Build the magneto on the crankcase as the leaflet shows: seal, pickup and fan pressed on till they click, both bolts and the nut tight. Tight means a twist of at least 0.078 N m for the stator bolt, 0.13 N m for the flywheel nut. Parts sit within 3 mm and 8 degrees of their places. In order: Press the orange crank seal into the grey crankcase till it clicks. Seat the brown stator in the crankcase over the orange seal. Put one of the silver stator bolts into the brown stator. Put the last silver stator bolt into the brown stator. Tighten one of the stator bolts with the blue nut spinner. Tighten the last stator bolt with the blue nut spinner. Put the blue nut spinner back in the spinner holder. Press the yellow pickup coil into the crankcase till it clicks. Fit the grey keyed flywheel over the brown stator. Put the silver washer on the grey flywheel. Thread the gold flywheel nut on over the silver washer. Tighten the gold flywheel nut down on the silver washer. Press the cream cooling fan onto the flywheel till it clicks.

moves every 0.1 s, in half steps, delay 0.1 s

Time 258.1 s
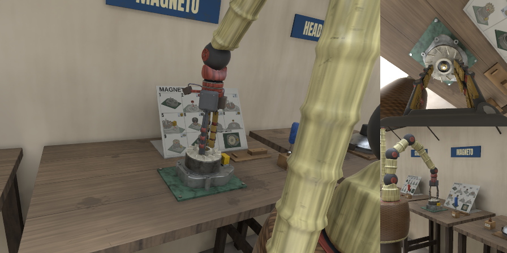C517 R519567426501600499533500595059e555422362

R504456497507500503500
R505444493511500506500
R506444489516500509500
R508444486518500511500
R509448484520500511500
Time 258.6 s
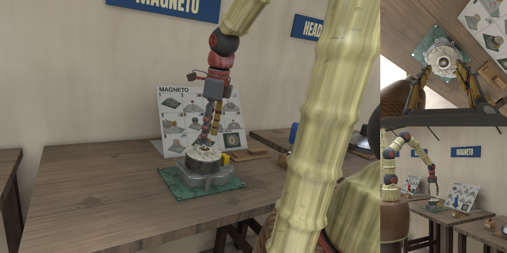C517 R520554425494599511533491594078e563415348

R511454482520500511500
R512456478518500509500
R516458473518500509500
R517460471518500511500
R521460466518500511500
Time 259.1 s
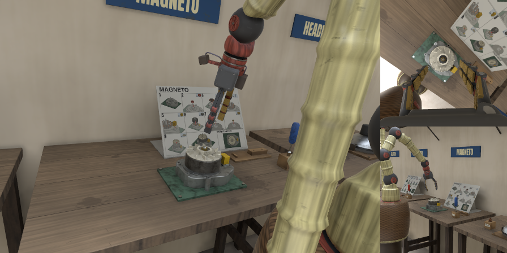C517 R523543419484594529534477591090e574410328

R521460466518500509500
R517464469514500508500
R514470475509500507500
R508482488
hold
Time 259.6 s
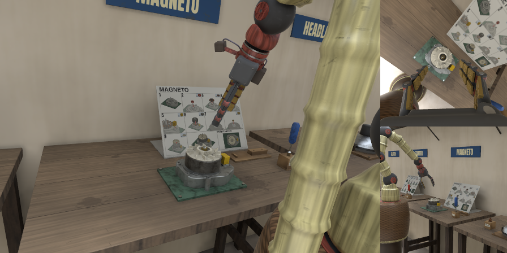C517 R527535412478589540536469588090e584410312

hold
hold
R503496495502500500500
hold
hold
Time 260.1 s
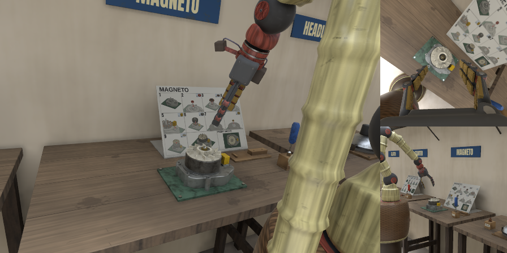C517 R527535412479589541536469588090e584410312

hold
hold
hold
hold
hold
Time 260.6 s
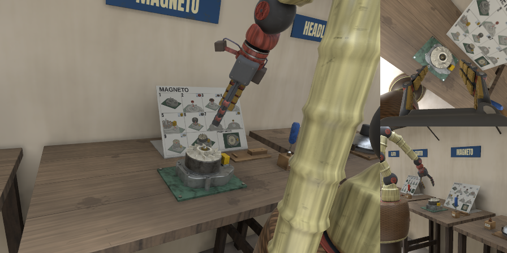C517 R527535412479589540536469588090e584410312

hold
hold
hold
hold
hold
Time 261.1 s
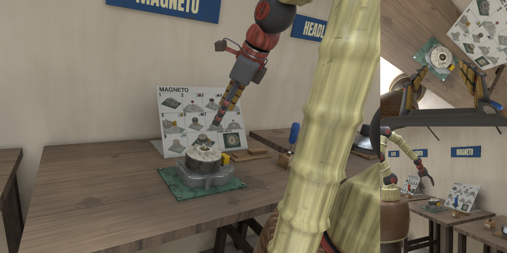C517 R527535412479589541536469588090e584410312

done
